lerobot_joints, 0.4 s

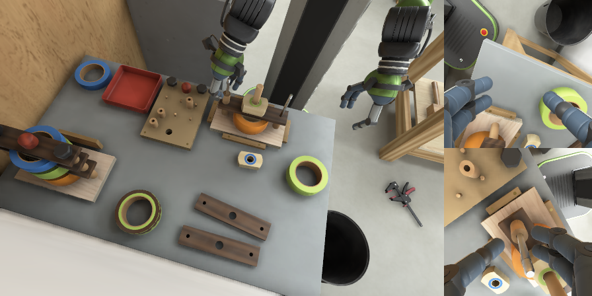R joints -28 -2 121 -20 -91 -149, 432 -68 963, -10 0 -99, -98 14 10, 30, tips 0 -24 146, 12 23 147, -12 23 147. L joints 0 -43 145 -25 -64 -135, 281 257 953, 14 -4 -99, 77 64 8, 57, tips 0 37 145, 12 -36 147, -12 -37 147. Torso joints 693. Base. Camera 820 149 1521, -38 -20 -91, -58 82 6
{"right_j1.pos": -28.1, "right_j2.pos": -1.5, "right_j3.pos": 120.7, "right_j4.pos": -20.1, "right_j5.pos": -90.7, "right_j6.pos": -149.3, "right_grip.pos": 24, "right_thumb_x.pos": 0.0, "right_thumb_y.pos": -24.0, "right_thumb_z.pos": 145.7, "right_index_x.pos": 11.5, "right_index_y.pos": 23.1, "right_index_z.pos": 146.9, "right_middle_x.pos": -11.5, "right_middle_y.pos": 22.8, "right_middle_z.pos": 146.7, "left_j1.pos": -0.1, "left_j2.pos": -42.8, "left_j3.pos": 144.9, "left_j4.pos": -25.0, "left_j5.pos": -64.1, "left_j6.pos": -134.6, "left_grip.pos": 45, "left_thumb_x.pos": 0.0, "left_thumb_y.pos": 37.1, "left_thumb_z.pos": 144.9, "left_index_x.pos": 11.5, "left_index_y.pos": -36.5, "left_index_z.pos": 146.9, "left_middle_x.pos": -11.5, "left_middle_y.pos": -36.7, "left_middle_z.pos": 146.9, "t1.pos": 693.0, "forward.pos": 0.0, "left.pos": 0.0, "turn_left.pos": 0.0}

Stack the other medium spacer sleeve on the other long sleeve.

{"right_j1.pos": -21.0, "right_j2.pos": 2.8, "right_j3.pos": 126.7, "right_j4.pos": -19.3, "right_j5.pos": -98.9, "right_j6.pos": -154.5, "right_grip.pos": 24, "right_thumb_x.pos": 0.0, "right_thumb_y.pos": -24.5, "right_thumb_z.pos": 145.8, "right_index_x.pos": 11.5, "right_index_y.pos": 23.7, "right_index_z.pos": 146.3, "right_middle_x.pos": -11.5, "right_middle_y.pos": 22.8, "right_middle_z.pos": 146.7, "left_j1.pos": -0.3, "left_j2.pos": -42.8, "left_j3.pos": 144.9, "left_j4.pos": -25.1, "left_j5.pos": -64.2, "left_j6.pos": -134.5, "left_grip.pos": 45, "left_thumb_x.pos": 0.0, "left_thumb_y.pos": 37.4, "left_thumb_z.pos": 144.9, "left_index_x.pos": 11.5, "left_index_y.pos": -37.1, "left_index_z.pos": 147.0, "left_middle_x.pos": -11.5, "left_middle_y.pos": -37.1, "left_middle_z.pos": 146.9, "t1.pos": 692.9, "forward.pos": 0.0, "left.pos": 0.0, "turn_left.pos": 0.0}
